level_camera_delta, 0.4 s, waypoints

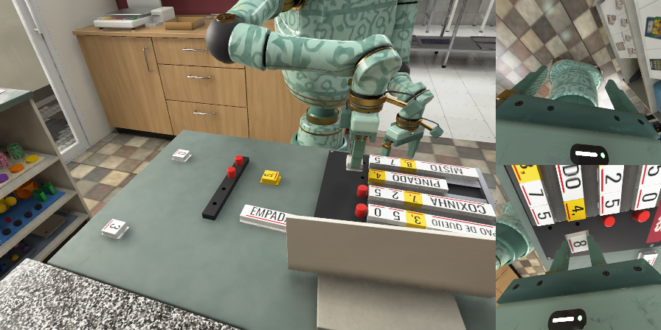R 217 387 547, 0 100 0, -26 0 -97, 33. L 454 579 801, 0 100 0, -91 0 -42, 110. Base. Camera 1312, -3 58 81, 100 6 0

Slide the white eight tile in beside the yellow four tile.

R508506493500509500490 L500500500 B500500500
